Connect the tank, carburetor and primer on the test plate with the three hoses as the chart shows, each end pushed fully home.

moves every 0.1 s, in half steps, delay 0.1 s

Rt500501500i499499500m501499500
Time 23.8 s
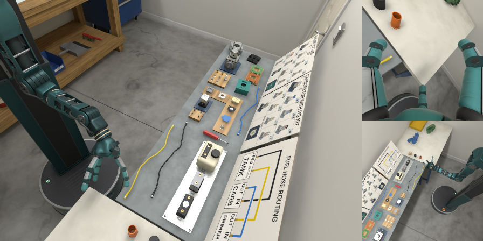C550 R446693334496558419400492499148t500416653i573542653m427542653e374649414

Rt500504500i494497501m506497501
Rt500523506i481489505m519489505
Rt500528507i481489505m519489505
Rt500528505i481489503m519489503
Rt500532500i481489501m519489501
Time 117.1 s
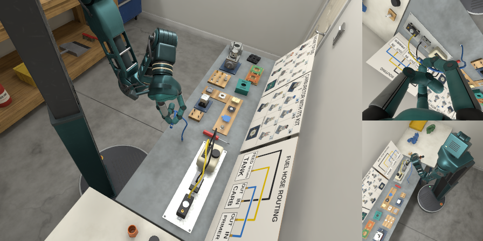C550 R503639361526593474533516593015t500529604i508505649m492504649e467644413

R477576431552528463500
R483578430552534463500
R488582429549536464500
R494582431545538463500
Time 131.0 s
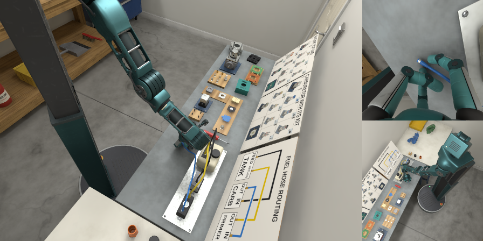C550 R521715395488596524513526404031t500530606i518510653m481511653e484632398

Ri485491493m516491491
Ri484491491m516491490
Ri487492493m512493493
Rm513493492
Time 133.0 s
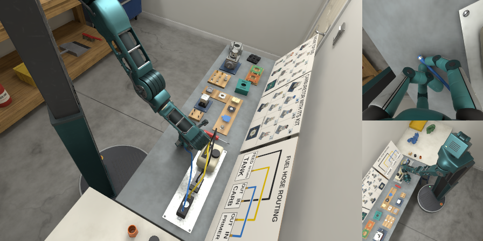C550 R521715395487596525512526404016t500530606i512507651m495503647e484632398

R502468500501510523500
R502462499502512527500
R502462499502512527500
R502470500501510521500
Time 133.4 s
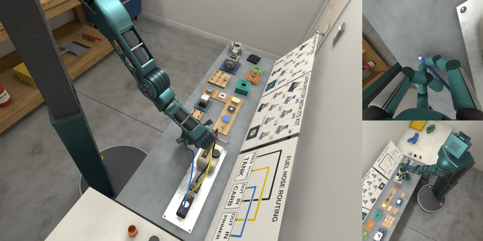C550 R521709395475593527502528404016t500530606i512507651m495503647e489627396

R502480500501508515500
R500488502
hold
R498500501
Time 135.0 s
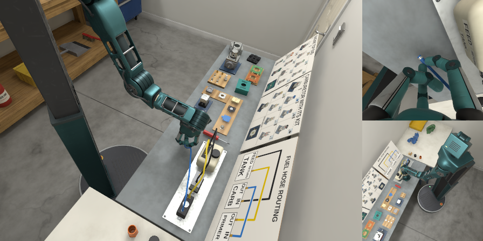C550 R522709390489599492498491400016t500530606i512507650m495503647e471642411

R498470465462466469500
R501466461462464469500
R504464456462460471500
R507464452463458475500
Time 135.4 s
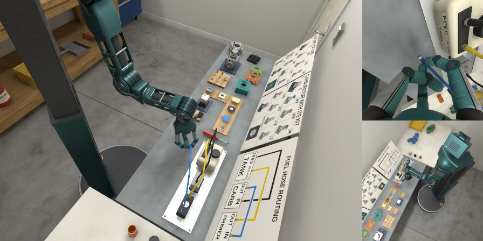C550 R523703382516593468515465408016t500530606i512507650m495503647e459647418

R510470449462458479500
R512474447463456481500
R514478448465454484500
R517480446464456486500
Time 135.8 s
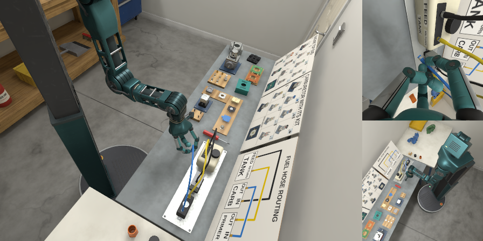C550 R525696371543578454533439428016t500530606i512507650m495503647e452649421

R517488446464456487500
R519494447465456492500
R520502449466458494500
R520506449468460495500
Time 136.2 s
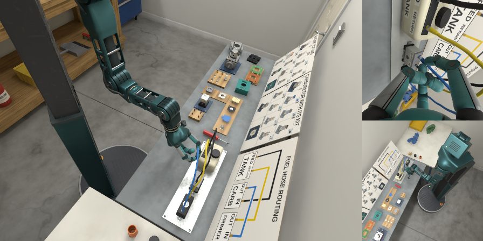C550 R529693360564562454545422457016t500530606i512507650m495503647e450649421

R517510455472464498500
R513510460473470500500
R509508471479478501500
R506508483487486501500
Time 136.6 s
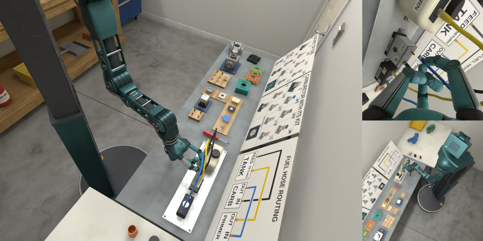C550 R533694351576552461551415487016t500530607i512507650m495503647e452648418

R502502492494492501500
hold
hold
hold
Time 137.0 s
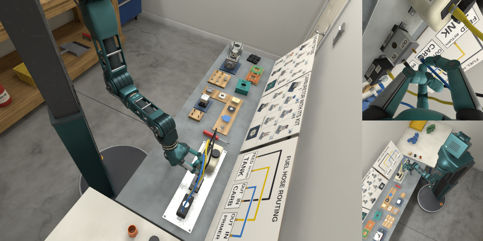C550 R534695348579550464552415496016t500530606i512507650m495503647e452648417

R500504500502502500500
R500506500504504501500
R500510500506504501500
R500514502508504500500
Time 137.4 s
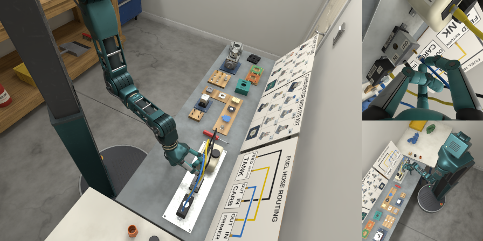C550 R534696348578550463552415494016t500530606i512507650m495503647e453648417

R500516502
R500514500
R500512502
R498512501501500502500
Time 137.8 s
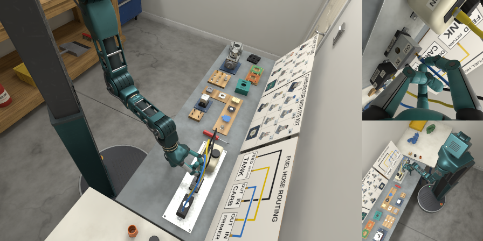C550 R534698348578551463551415491016t500530606i512507650m495503647e453648416

hold
hold
hold
hold
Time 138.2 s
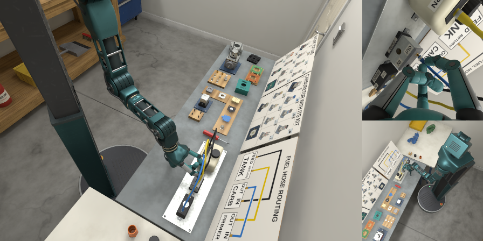C550 R534698348578551463552415490016t500530606i512507650m495503647e453648416

hold
R500508502
R500512502
R500516502
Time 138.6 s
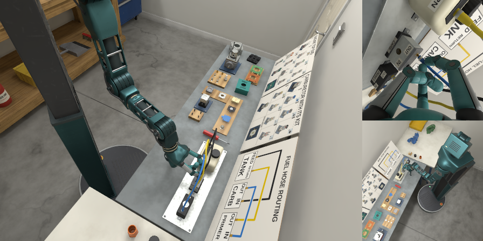C550 R534698348578551463551415490016t500530606i512507650m495503647e454648416

R498520501
R497526503
R497530503
R497534503
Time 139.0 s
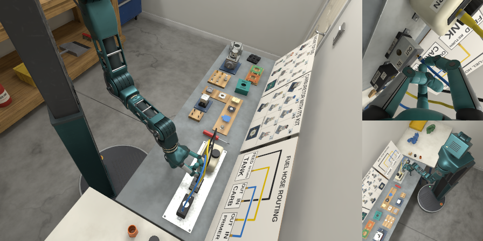C550 R535699348578550463550414491016t500530606i512507650m495503647e454648415

R495536503
R497534503
hold
R497526505
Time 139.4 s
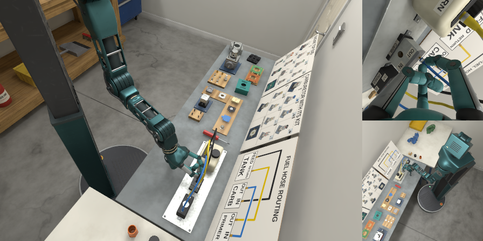C550 R535701348579549463550414491017t500530606i513507650m495503646e454648415

R495520503
R497520503t500499498
hold
hold
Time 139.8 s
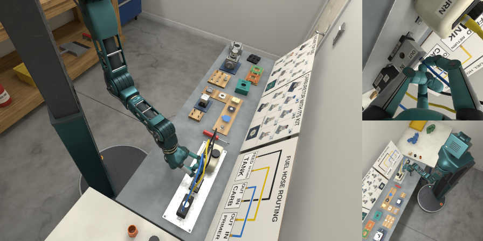C550 R534701348578551463551414491016t500529605i513507650m495503646e454648416

hold
hold
R500512502
R500508502
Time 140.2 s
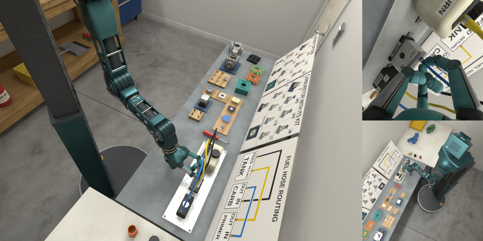C550 R534701348578551463551414491016t500529604i513507650m495503646e454648415

R500504500
R500500500
R498498500
R500496500
